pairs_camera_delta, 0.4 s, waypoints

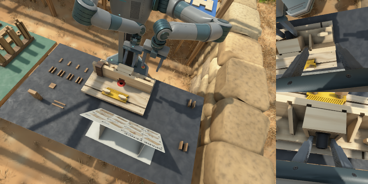R -73 -173 1045, -31 84 44, -93 -37 6, 52. L 73 -151 881, -13 47 88, 92 37 -6, 80. Base. Camera 1748, 13 -47 -87

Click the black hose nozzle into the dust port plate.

R: position x=+14 y=-31 z=-16 rotation rx=+0.4 ry=+0.4 rz=+0.2 | L: position x=+0 y=+0 z=+0 rotation rx=+0.0 ry=+0.1 rz=+0.0 | base forward=+0 left=-1 turn_left=+0.0
